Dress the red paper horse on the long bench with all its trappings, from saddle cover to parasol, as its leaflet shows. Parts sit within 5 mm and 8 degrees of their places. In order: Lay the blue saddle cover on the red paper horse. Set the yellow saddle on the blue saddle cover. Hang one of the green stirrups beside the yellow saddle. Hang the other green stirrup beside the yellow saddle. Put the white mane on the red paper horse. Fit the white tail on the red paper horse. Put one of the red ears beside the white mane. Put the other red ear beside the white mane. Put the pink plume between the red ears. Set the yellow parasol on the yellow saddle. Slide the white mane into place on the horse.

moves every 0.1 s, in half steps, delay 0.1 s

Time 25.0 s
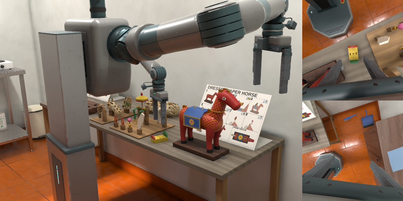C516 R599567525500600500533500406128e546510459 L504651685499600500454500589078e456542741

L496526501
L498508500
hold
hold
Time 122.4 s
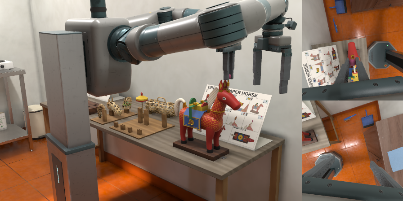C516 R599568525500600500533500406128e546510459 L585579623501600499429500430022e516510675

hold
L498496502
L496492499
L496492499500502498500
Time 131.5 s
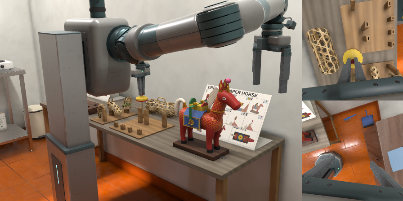C516 R599567525500600500533500406128e546510459 L475635786500600500428500431013e404537749

L520410461
L537408432
L550418410
L560430395
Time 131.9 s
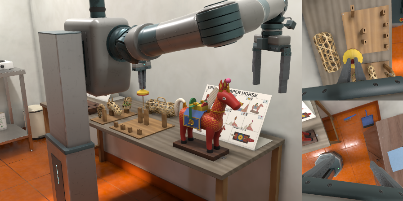C516 R599567525500600500533500406128e546510459 L478622781501600501428501430013e402532749

L563434390e536472503
L564436388e546468503
L562436388
L562436388
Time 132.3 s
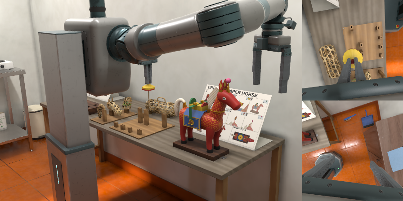C516 R599567525500600500533500406128e546511459 L491610760500600501428501430013e408526750

L562436389
L562436389
L562438389
L562436389
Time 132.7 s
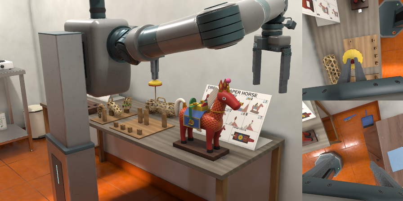C516 R599567525500600500533500406128e546511459 L502599741500600501428501430013e419521749

L562436389e588460488
L562436388e593456483
L562436389
L562438389
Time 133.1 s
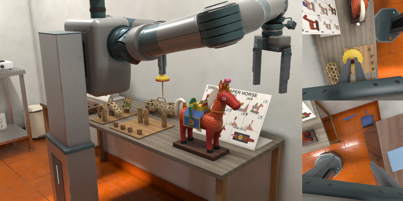C516 R599567525500600500533500406128e546510459 L512589725500600501428501430013e430516748

L562436389
L562438389
L562442388e604458454
L564450386e605460449
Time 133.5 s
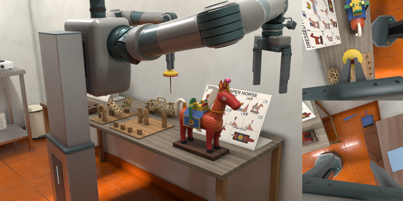C516 R599567525500600500533500406128e546510459 L523579706500600500428500430013e447509743

L565458384e607460441
L565468382
L567476380
L568482378
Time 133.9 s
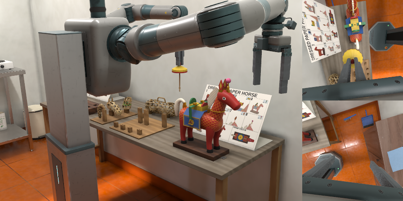C516 R599567525500600500533500406128e546510459 L537571684500600501428500430013e469501731

L568486378
L567490380
L562498386
L547520413
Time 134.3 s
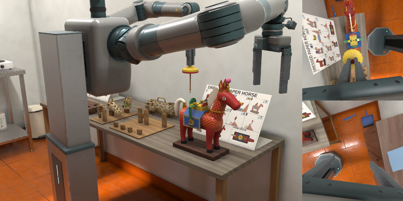C516 R599567525500600500533500406128e546510459 L548569666499600500428500430013e483499720

L529542442e549520456
L513552474e528526479
L503548493
L498530500
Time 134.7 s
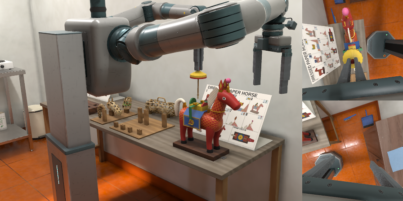C516 R599567525500600500533500406128e546510459 L555575653500600500428500430013e493503712

hold
L496502499500500500500
hold
hold
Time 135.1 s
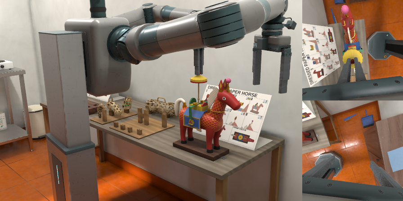C516 R599567525500600500533500406128e546510459 L555578653500600500428500430013e493504712

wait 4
L496498501
hold
L495498503
hold
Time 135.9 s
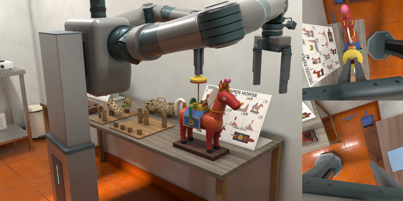C516 R599567525500600500533500406128e546510459 L555578653500600500428500430013e493504712

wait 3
L498498500
L498500500
L498504500
L498508500
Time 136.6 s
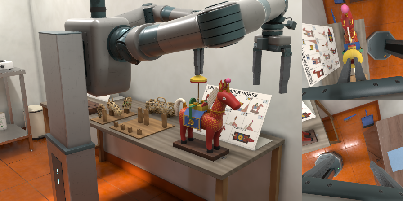C516 R599567525500600500533500406128e546510459 L555579653500600500428500430013e493504712

L496510499
L496510499
L496510499
L496510499
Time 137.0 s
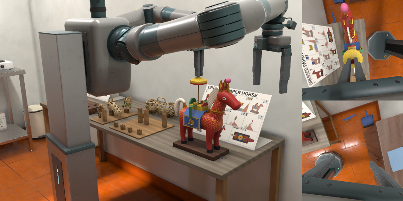C516 R599567525500600500533500406128e546510459 L555580653500600500428500430013e493505712

L496510501
L496512501
L498512502
L498512502
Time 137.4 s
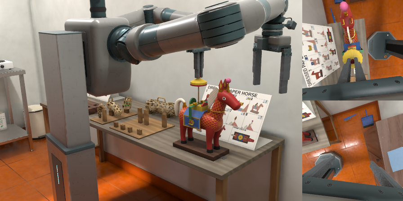C516 R599567525500600500533500406128e546510459 L555583653500600500428500430013e494506712

L498510500
L496508499
L496506499
hold
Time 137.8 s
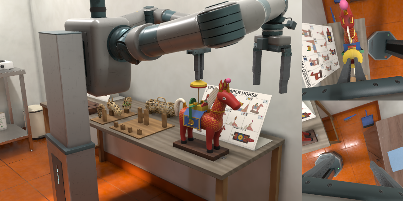C516 R599567525500600500533500406128e546510459 L555585653500600500428500430013e494508712

hold
L496500501500498500515
hold
hold
hold
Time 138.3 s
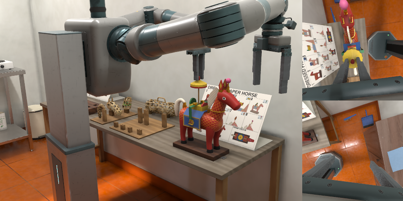C516 R599567525500600500533500406128e546510459 L555585653500600500429500430028e494508712

L496488499
L496472499
L490450508500500500510
L478426522
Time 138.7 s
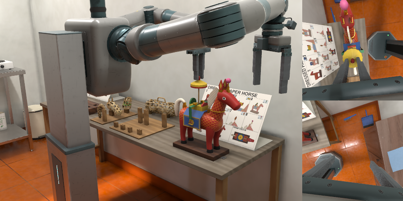C516 R599567525500600500533500406128e546510459 L555583653500600500429500430028e494507712

L455424546500500500522
L429440572
L412466589498500500521e408482576
L407478596
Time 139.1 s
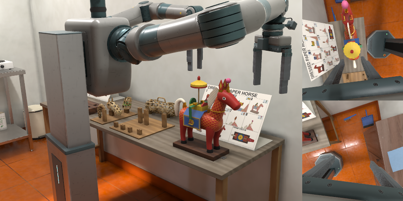C516 R599567525500600500533500406128e546510459 L547571661500600500429500430074e482500721

L417484586500500500508
L435488565
L458492539
L478496518
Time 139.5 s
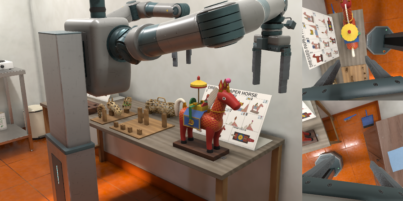C516 R599567525500600500533500406128e546510459 L535569674501600500429501430090e470499730

hold
hold
hold
hold
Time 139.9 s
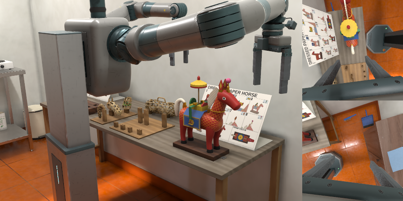C516 R599567525500600500533500406128e546510459 L532569676500600500429500430090e467499732

L506500491500500500496
L518502479502500502484
L539506456503502505500
L557508437505502505488
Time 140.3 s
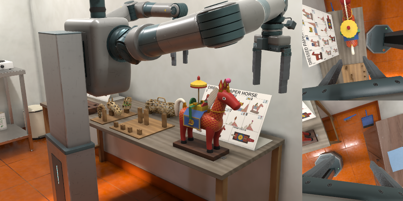C516 R599567525500600500533500406128e546510459 L533569675500600500429500430074e469499730

L572510422507502505500
L577512415507500505487e605496406
L580512411507500507500
L580512411507500507488
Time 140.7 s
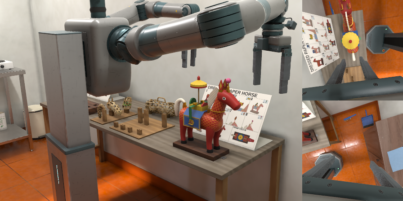C516 R600568525500600500533500406128e546510459 L545571664496600504428500431049e485499718

L579516413507502505500
L579522415507502505491
L574536420507502503500
L564546431506500503497
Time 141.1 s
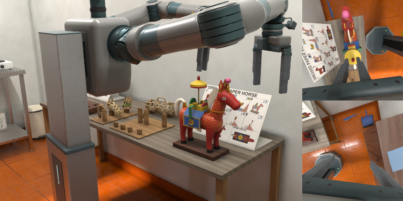C516 R599567525500600500533500406128e546510459 L562574647490599508428498431028e505502694

L544548451504500503500
L526540470502500500500
L510524488
hold
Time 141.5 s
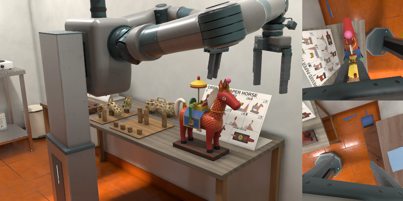C516 R599568525500600500533500406128e546510459 L570582638487599511428498431025e511507685

hold
hold
hold
L498508500502500500500
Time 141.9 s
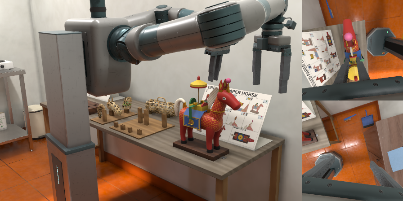C516 R599567525500600500533500406128e546510459 L570583638488599511428499431025e512507684

L498518502504500503500
L498534502
L498546502504500503500
L496556499
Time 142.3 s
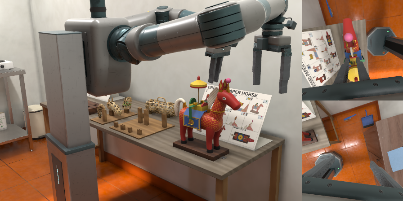C516 R599567525500600500533500406128e546510459 L570587638487598512428499431025e513510683

L496560501
L496560501
L496556501
L496546499
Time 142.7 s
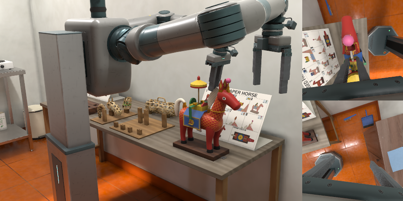C516 R599567525500600500533500406128e546510459 L570596638486598513428499431025e514515683

L498534502
L498520500
hold
hold
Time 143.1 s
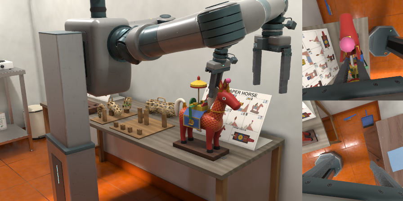C516 R599567525500600500533500406128e546510459 L570603638486598513428499431025e514520682

hold
L496498501500500498495
hold
L496498501500500500495
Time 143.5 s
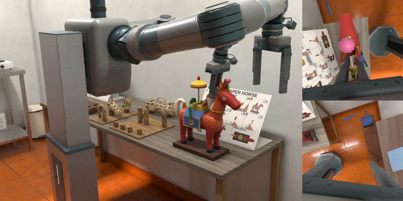C516 R599567525500600500533500406128e546510459 L570604638487598513428500431020e514520683

hold
L498498500500500500495
hold
L498498500500500500496
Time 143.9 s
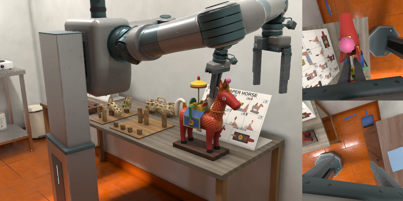C516 R599567525500600500533500406128e546510459 L570604638487598513428499431012e514520683

hold
L496498501500500500497
hold
hold
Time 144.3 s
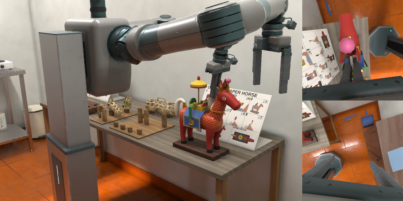C516 R599567525500600500533500406128e546510459 L570604638487598513428499431005e514520682

L496498501500500500504
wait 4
L496494501498500498500
L496492501495500495500
L493490505492500490500
L491490504488498488500
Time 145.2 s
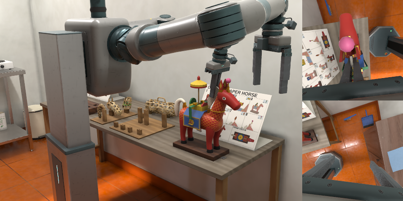C516 R599567525500600500533500406128e546510459 L570603638488599512428499431005e513519685

L491490506486498485500
L491492506485498485500
L489492506486500487500e478494543
L491492502488500490500e482494533
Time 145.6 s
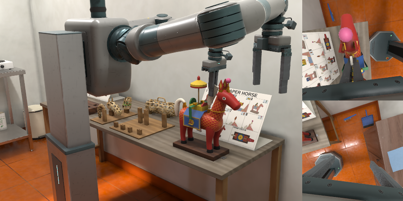C516 R599567525500600500533500406128e546510459 L569602639496600504428500430005e509518694

Le491498517
L496496501
hold
hold
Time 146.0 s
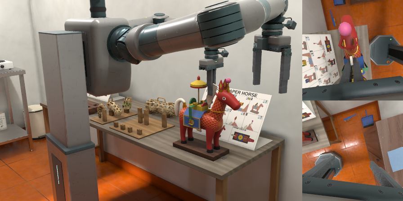C516 R599567525500600500533500406128e546510459 L568601640500600500428500430005e507517697

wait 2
L496500501
L496502501
L496506499
L498508500
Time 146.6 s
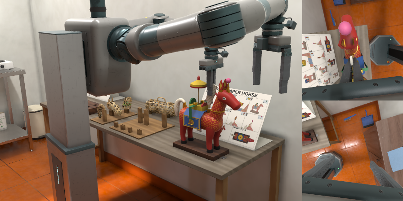C516 R599567525500600500533500406128e546510459 L568602640500600500428500430005e507518697

L498510500
L498510502
L496510501
L496510501
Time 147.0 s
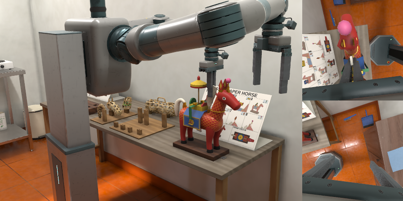C516 R599567525500600500533500406128e546510459 L568604640500600500428500430005e507519697

L496510501
L496510501502500500500
L496512501
L496512501
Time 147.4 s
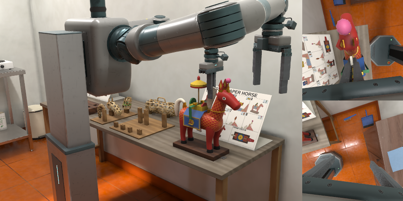C516 R599567525500600500533500406128e546510459 L568605640500600500428500430005e507520697

L496512501
L496510501
hold
hold
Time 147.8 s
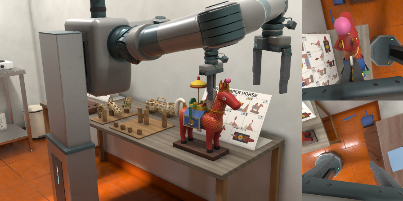C516 R599567525500600500533500406128e546510459 L568607639501600500428501430005e507521697

L498498502500500500500
hold
hold
hold
hold
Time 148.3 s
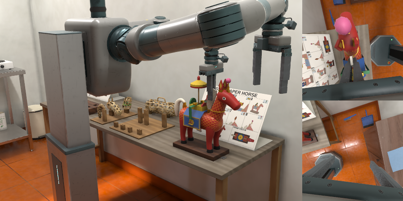C516 R599567525500600500533500406128e546510459 L568607640500600500428500430005e507521697

hold
L496498501500500500500
hold
L496498499500500500515
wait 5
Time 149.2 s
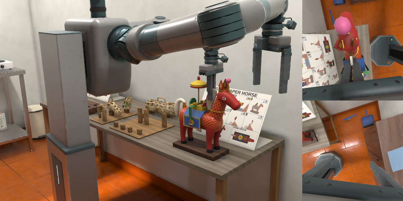C516 R599567525500600500533500406128e546510459 L568607639500600500428500430021e507521697

L498498502
L498490502
L496478501
L496450501
L496418501502500500500
